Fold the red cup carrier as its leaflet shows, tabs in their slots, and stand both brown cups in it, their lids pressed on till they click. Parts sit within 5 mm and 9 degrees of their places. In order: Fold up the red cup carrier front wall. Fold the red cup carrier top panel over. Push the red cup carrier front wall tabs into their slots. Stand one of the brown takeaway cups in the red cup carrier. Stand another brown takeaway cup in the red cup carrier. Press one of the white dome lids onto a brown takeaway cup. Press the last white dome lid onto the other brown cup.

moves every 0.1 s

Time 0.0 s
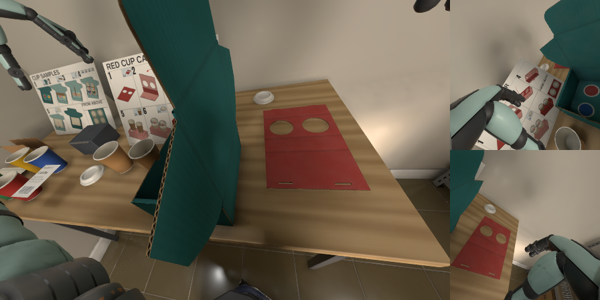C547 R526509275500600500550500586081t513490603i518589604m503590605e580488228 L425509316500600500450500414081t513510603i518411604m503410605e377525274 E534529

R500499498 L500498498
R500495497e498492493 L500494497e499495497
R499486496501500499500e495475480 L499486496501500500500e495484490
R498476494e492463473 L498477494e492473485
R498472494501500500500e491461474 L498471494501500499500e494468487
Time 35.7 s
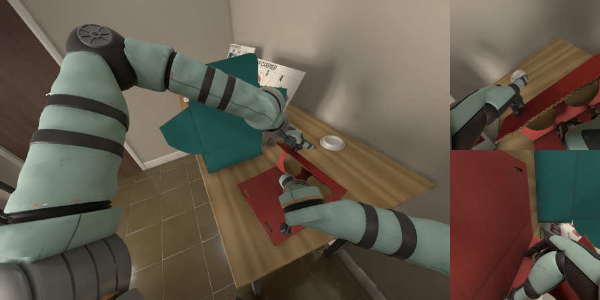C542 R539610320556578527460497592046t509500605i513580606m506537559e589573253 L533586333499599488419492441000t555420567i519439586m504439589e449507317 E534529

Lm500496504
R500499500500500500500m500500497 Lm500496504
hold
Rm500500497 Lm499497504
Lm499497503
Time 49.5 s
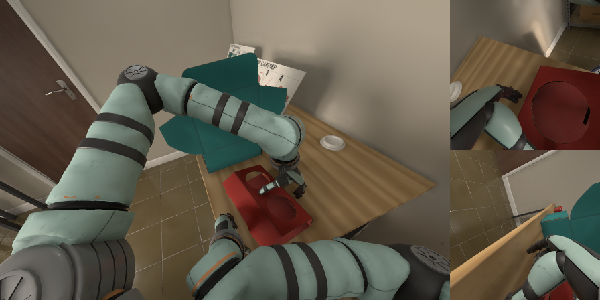C542 R490608289536591521452498588061t513489603i513589604m506537562e558582261 L522600309457590494411457488081t514521598i518403600m504402601e453522324 E534529

R496498497492500516500 L499503499501500498500
R500498498493500515500 L500503499501500498500t498496501
R503497500493500515500 L500503499
R504498501492500516500 L500503499500500498500t498496501
R504499500492500516500 L500504499
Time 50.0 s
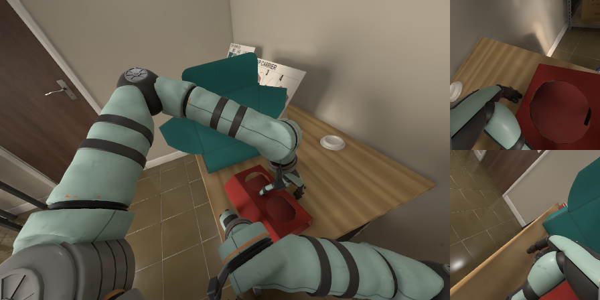C542 R489608288507600505453499588061t513489603i513589604m506537562e566587256 L522602309460591494410459487081t513519598i518403600m504402601e452523324 E534529

R503498500495500512500
R501498500498500506500 L501501499500500499500
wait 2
L500499499
hold
R501500498
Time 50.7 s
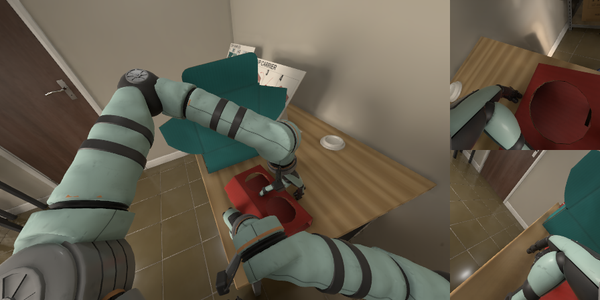C542 R490608288499600502453498588061t513489603i513589604m506537562e569590254 L522602309460592494409460488081t512519598i518403600m504402601e452524325 E534529

R501500497
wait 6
Lt500499501
hold
hold
Lt500498501
hold
hold
Lt500498501
hold
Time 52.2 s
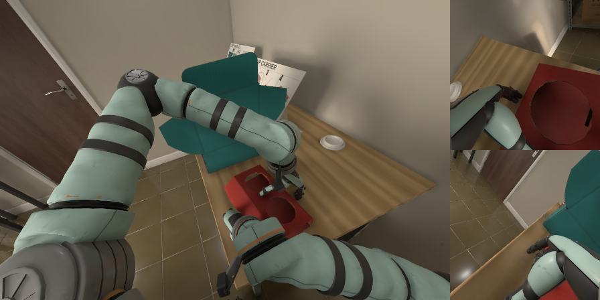C542 R490608288499600502453498588061t513489603i513589604m506537562e569591253 L522602309460592494409460488081t513520599i518403600m504402601e452524325 E534529

hold
hold
hold
Lt500497501
hold
hold
hold
hold
Lt501498501
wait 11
Lt501497501
hold
hold
hold
Lt501498501
hold
hold
Lt502498501
hold
hold
hold
Lt501498501
hold
R504498501
R510498505
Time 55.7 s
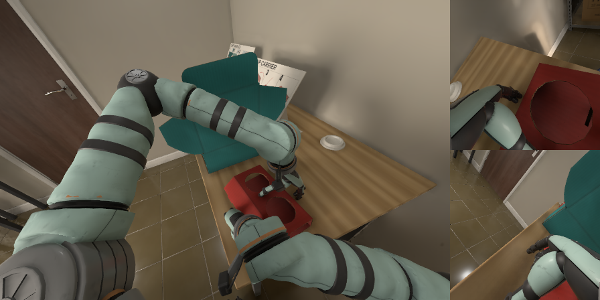C542 R490608288499600502453498588061t513489603i513589604m506537562e570591253 L522602309460592494409460488081t514519599i518403600m504402601e452524325 E534529

R514499506
R516499506
R515498506
R515498507
R514498506500500498500
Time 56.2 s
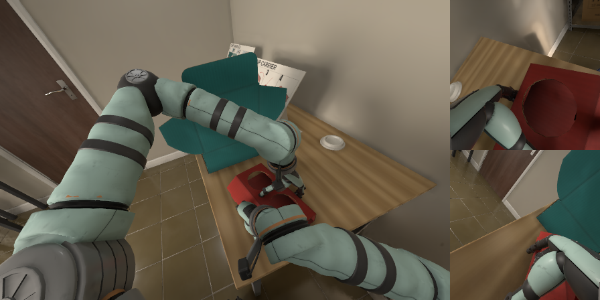C542 R499608293499600502453498588061t513489603i513589604m506537562e576590251 L522602309460592494409460488081t514519599i518403599m504402601e452524325 E534529

R514497506501500497500
R514496506503500494500
R513496506505500490500 Lt500499501
R510497504507501487500t498501500
R507498502508501486500
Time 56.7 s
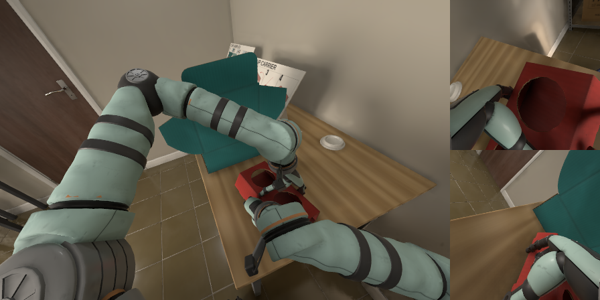C542 R505608296513599508453499588061t515489603i515589604m506537562e578586252 L522602309460591494409460488081t513520599i517400598m504402601e452524324 E534529

R504498501508500485500t497501500i497501499 Li501504502
R503498501508500484500t496500500 Lt501497501
R503499501508501484500i496501499 Li501505502
R502499500508500485500i496499499
R501499499506500490500t496500499i496497500 Lt501497501i501506503
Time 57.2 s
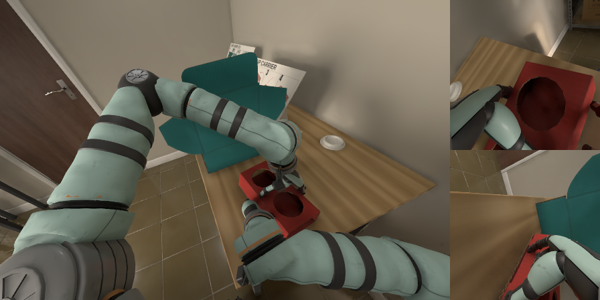C542 R508608298542588524452499588061t514489603i513589603m506537562e573582257 L522602309460592494409460487081t514519599i518400598m504402601e452524324 E534529

Ri497495501 Li501506503
R501498499501500499500i498494502 Lt501498500
Rt496501499i499493502 Lt502499500i501507503
R501499499t495501499i499492502 Lt502500500i500507503
Ri499492502 Lt501501500
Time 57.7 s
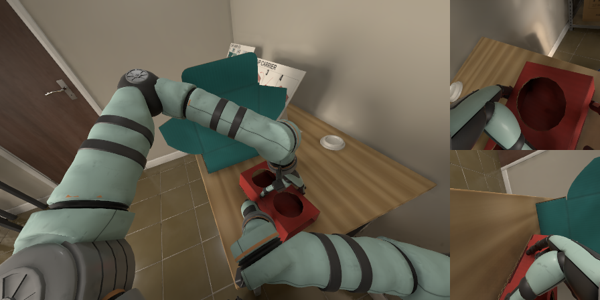C542 R508608298543587525452498588059t511489602i512584605m506537562e572582257 L523602309461592494409460487081t515518599i518401599m504402601e452524324 E534529

Rt498501500i499492502 Li500507503
Ri500493501 Lt501501500
Rt497502500i500493501 Lt498501500
Rt499502500 Lt497501500i500508503
Rt497503500
Rt499503500
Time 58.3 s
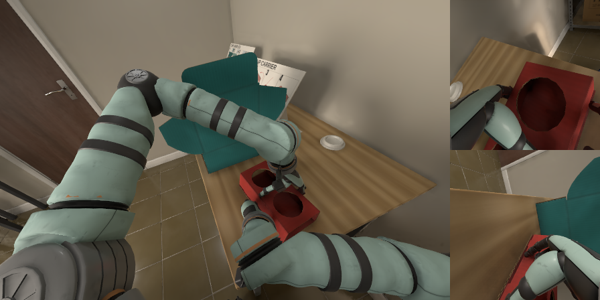C542 R508608298543587525452498588055t511490602i513579606m506537562e572582257 L523602309461592494409460487081t513519599i518402599m504402601e452524325 E534529

Rt499504501
Rt501504501
Rt499503500 Li501508504
Rt499502500i500497501
hold
Rt497502500
Rt498502500
Rt497502500i499498500
Rt496502500i499499500
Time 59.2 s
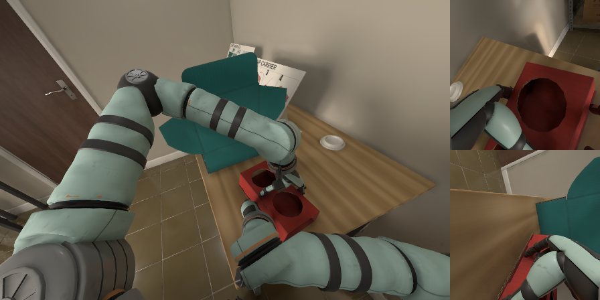C542 R508608298543587525452498588051t512494603i513579606m506537562e572582257 L523602310461592494409460487081t513519599i518403600m504402601e452524325 E534529

Rt498502500
Ri499500499 Li500507503
Ri499501499
hold
Li501507502
Rt499500500i499500500
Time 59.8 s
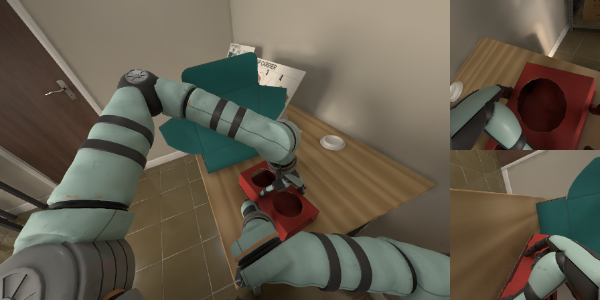C542 R508608298543587525452498588051t512495603i513580606m506537562e572582257 L523602309461592494409460487081t513519599i517403600m504402601e452524325 E534529

Li501506502
Ri499499500
Rt499500501
hold
Ri499498501 Li501505503
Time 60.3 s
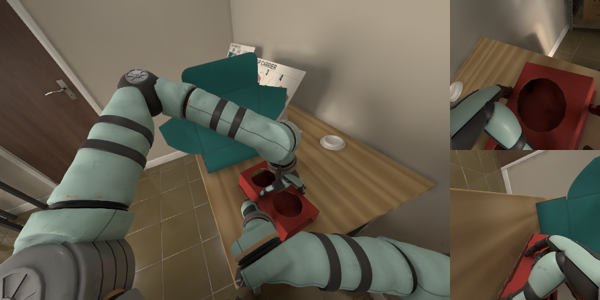C542 R508608298543587525452498588051t513495603i513580606m506537562e572582257 L522602309461592494409460487081t513519599i518403599m504402601e452524325 E534529

Rt499500500
hold
Ri499498500 Li501505502
hold
Ri499499500
Ri499500500
hold
Li501504502
Li501504501
Ri499501499
hold
Li501504502
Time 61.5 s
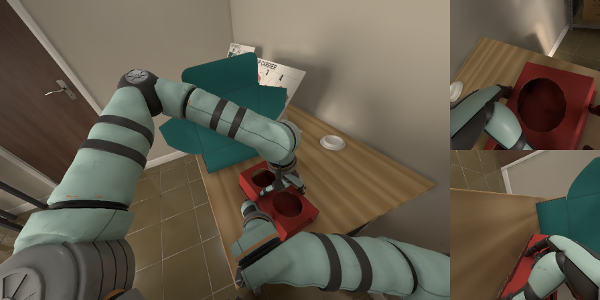C542 R508608298543587525452498588051t513495603i513580606m506537562e572582257 L522602309461592494409460487081t513519599i518403599m504402601e452524325 E534529

Ri499501500
Li501504502
Ri499500500
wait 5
Ri499499500 Li500503502
hold
hold
hold
Rt499500499
hold
Ri499498501
Rt501500500
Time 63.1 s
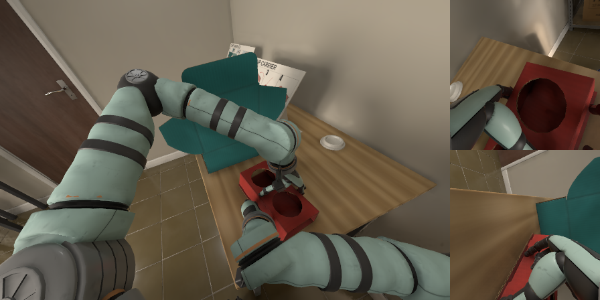C542 R508608298543587525452498588051t514494602i513580606m506537562e572582257 L522602309461592494409460487081t513519599i518402600m504402601e452524325 E534529

hold
Rt500499500i499498500
R501500500500501499500t499499500i499499499 L499500498i500504501
R501502501501500497500t499496501i499500499 L499501498
R502504502501500497500 L499502499
R503503502t498497500 L499502499
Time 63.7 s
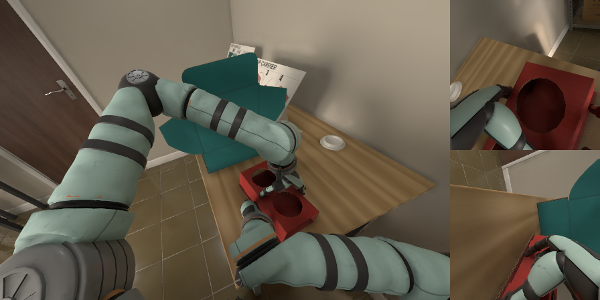C542 R508609299545585527452499587055t515491604i513580605m506537562e572582258 L523603309461592494409460487081t513520599i517403599m504402601e452524325 E534529

R504501502t497498499
Lt500499500i501503502
R504501501t496499499i499499501
R504500501t496500499 L498502499
R504500501i499498500
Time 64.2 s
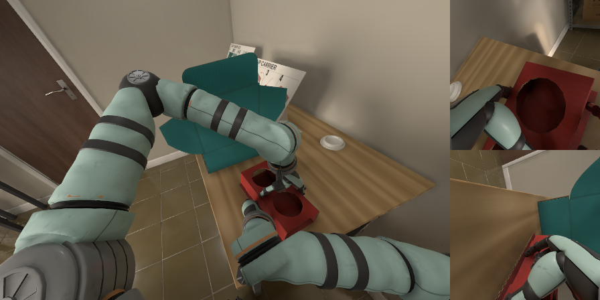C542 R509609299546585526452499588056t514489603i513580606m506537562e573582258 L523603310461592494409460487081t513520598i518402599m504402601e452524325 E534529

R504500501t496502500
R504500501i499499500
R504499501t496504501
Rt495505501i498499500 L499502498t501498501i501504502
R502499500t494505501 L498503498i501505502
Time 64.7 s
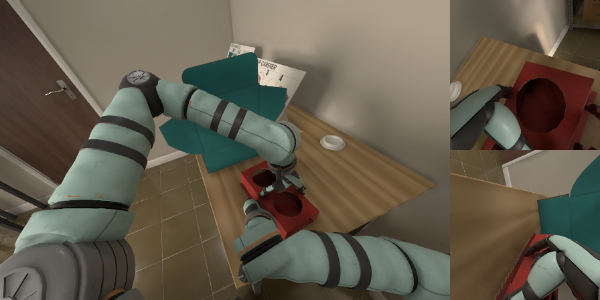C542 R509609300546585526452499588056t515490603i514580606m506537562e573582257 L523603310461592494409460487081t512519598i518402599m504402601e452525325 E534529

R500499499t494506501 L498504498
hold
Rt493504500
Rt493503499
hold
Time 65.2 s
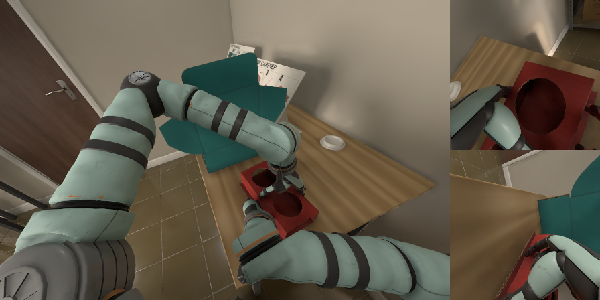C542 R509609300546585526452499588053t514492603i513580606m506537562e573582257 L523603310461592494409460487081t512520598i518402599m504402601e453525325 E534529

Ri499498500 Lt502497501
Rt493503500
Lt502496501
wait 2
Lt503497502i502505503
Rt493502499
Ri500498500
Ri500498501 Lt502496502
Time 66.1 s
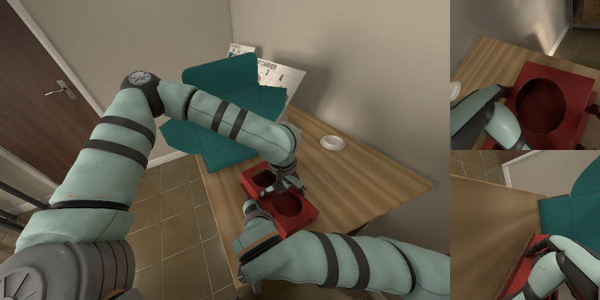C542 R509609300546585526452499588053t514493602i513579606m506537562e573582257 L523603310461592494409460487081t513520598i518402599m504402601e453525325 E534529

Rt494503500
Li501505502
hold
Rt495502500i500499500 Lt502495502
hold
Ri500500499
Rt496502500i500501499 Lt502495502i500505502
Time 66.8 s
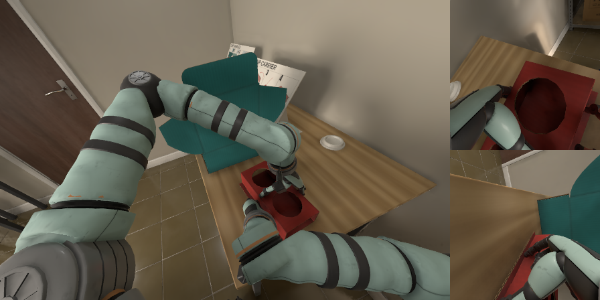C542 R509609300546585526452499588052t514493603i513579606m506537562e573582257 L523603310461592494409460487081t513520598i518402599m504402601e452525325 E534529

hold
Lt502495502
Rt496502500
Rt497502500 Lt502494502
Ri499499500
Ri499499501
Rt498501500i499498501 Lt503495502i501505503
Lt504495502
Rt499501500 Lt505495502i501506503
Ri499499500
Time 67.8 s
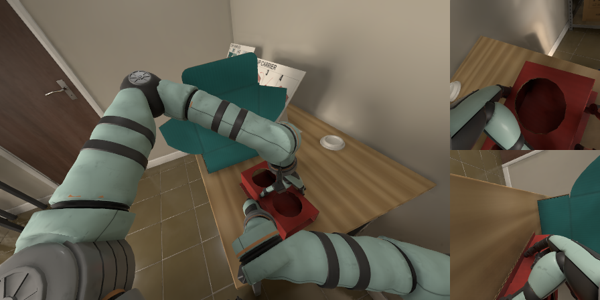C542 R509609300546585526452499588051t515494602i513578606m506537562e573582257 L523603310460592494409460487081t514519598i518402599m504402601e453525325 E534529

Rt500501501i499500500
hold
Rt500501500i499501499
hold
R501500499501500500500t502500499i499502499 Lt503496502
Rt501500500
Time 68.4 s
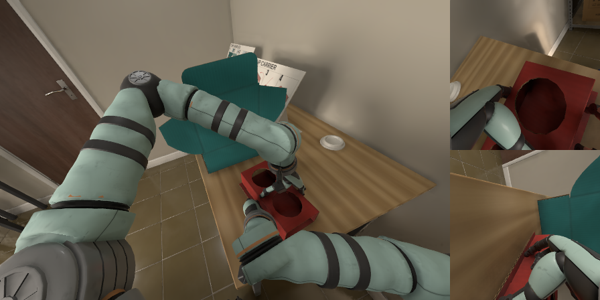C542 R509609300546585526452499588051t515494603i514579606m506537562e573582257 L523603310460592494409460487081t514519598i518402599m504402601e453525325 E534529

Rt504500500i499501500
Rt502500500 Lt502495502
Rt503500500i499500500
hold
Li501505502
hold
Ri498500500
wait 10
Ri498501499
Lt503495503
hold
hold
Ri498500500
Lt502495502i501504502
Ri498499500
Ri498499500
Lt501495502
Ri498498500
hold
Lt501494502
Li500505502
Ri498497500
hold
Ri498497501
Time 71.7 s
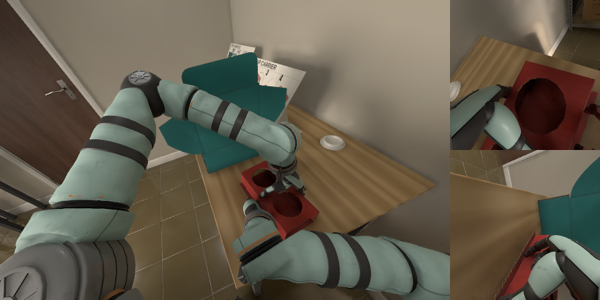C542 R509609300546585526451499587052t516494603i513579606m506537562e573581257 L523603309460592494409460487081t514519598i518402599m504402601e453525325 E534529

Lt502495502
Ri498496501 Lt502497502i501503501m500498499
R496498497i498497500 L498500499
R489496494i498498500 L500496500t502497502i501502501
R482489491i499503499 L504483501t500497502
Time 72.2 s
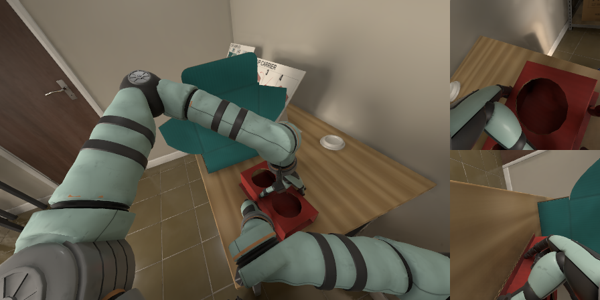C542 R507608299546585527452499588050t518494603i511576606m506537562e571582258 L523603309460591494409460488081t515519599i518404599m504400600e452524325 E534529

R477480488t496497501i501511498 L507468503t499498501i500500501
R480469489t495496501i501511498e483476514 L506458503501499499500t498502499i500498499
R489461493i502508498e495449519 L504453503501498499500t498503498i499497499
R506460500498500503500e515443512 L501452509502494497500
R523463507496500506500e531463499 L500454517503490493500i500499499
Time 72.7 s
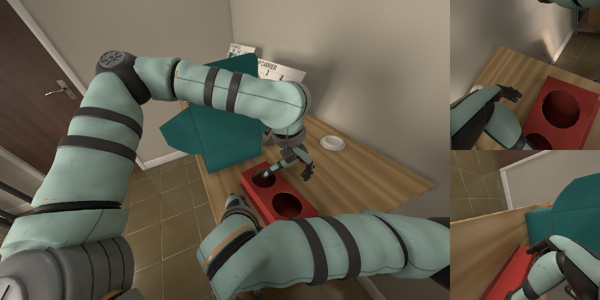C542 R501592296545586526452498588059t513490603i513586605m506537562e567564265 L525581313463593494409463482081t513520599i518401599m504400600e449514321 E534529

R534466512495500508500i500503499 L500456521504487491500t500501499
R539470515495500509500 L499458522504485491500
R540472515495500510500 L498458523504485491500
R539473514495500509500 L498458522505485490500
R540472515496501509500e525503484 L498458522505485490500
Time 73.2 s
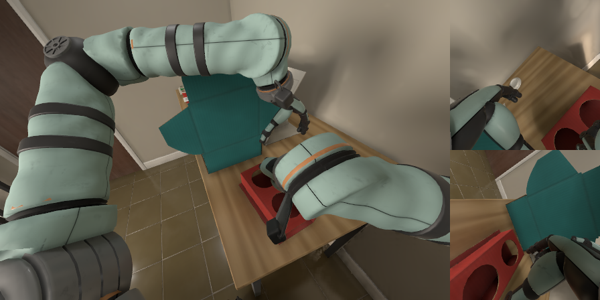C542 R521576304529594517452500588060t513490603i513588604m506537562e586560258 L524558326483598494412482455081t513520598i518401598m504400600e437508316 E534529

R540472515496501509500e520503486 L498459522504486491500
R539472515495500509500e517499488 L498459522504486491500
R539472515495500508500e513496490 L498460521505485491500
R539472515496500508500 L499473514504490494500
R539472514496500509500 L500489504
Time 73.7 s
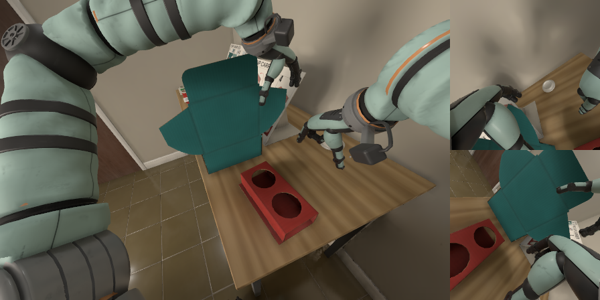C542 R542561314512599507452500588060t513490603i513588604m506537562e595558252 L524538338500600499425499434081t513520598i518401598m504400600e433504312 E534529

R540473515495500509500
R538473515495500508500 L500500498500500500500
R525481509498501505500
R509492502500501502500
hold
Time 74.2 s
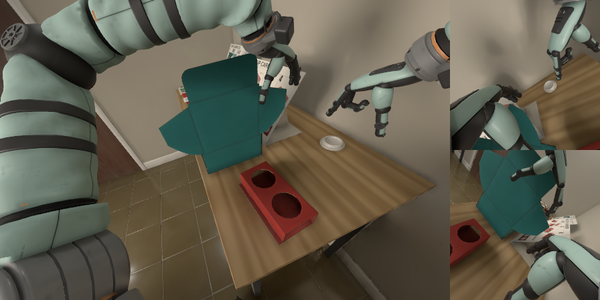C542 R557551320500600500452500588060t513490603i513588604m506537562e597552251 L523538338500600500425500433081t513520598i518401598m504400600e432504312 E534529

R499499498
L500498499
hold
Rt500499500
Rt500495498i501506497m499502508
Rt499488494i502514493m498517527
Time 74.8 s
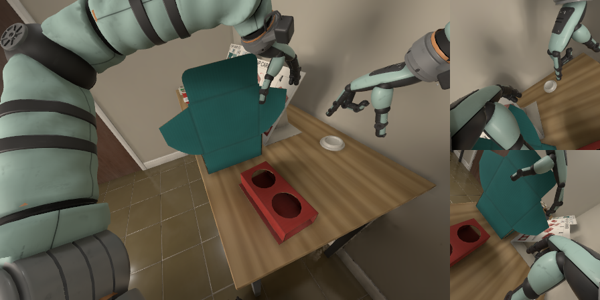C542 R557551320500600500452500588062t513488603i513589604m505537564e597552251 L523538338500600500425500433081t513520598i518401598m504400600e433504312 E534529

Rt499484490i504518489m498549534
Rt499485488i504518487m499568519
Rt500490491m500554503
Rt500495495
Rt501498498m500512495
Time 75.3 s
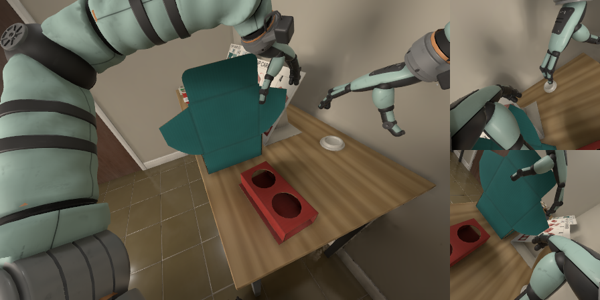C542 R557551320500600500452500588081t512470590i518609591m503605594e597552251 L523538338500600500425500434081t513520598i518401598m504400600e433504312 E534529

hold
R500497498 L500497498
R499493498e500492498 L500493498e502498501
R499487498e500481494 L499487497501500500500e502494501
R499481497501500499500e499474491 L498481496e501489500
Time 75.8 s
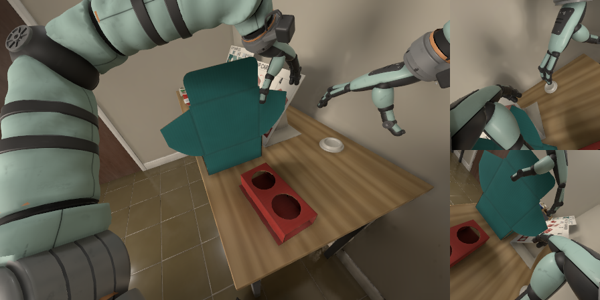C541 R557551321500600500452500588081t513469589i518610590m503611591e598550250 L524538339500600500425500434081t513520598i518401598m504400600e433504313 E534529

R499477496e497471490 L499477496501500499500e502485499
R499474497e495468491 L499474498e503483499
R500473498e494467492 L500473499e504482498
R501475499e493471494 L500475499e505482498
R501478500e493475495 L500478499e503483498
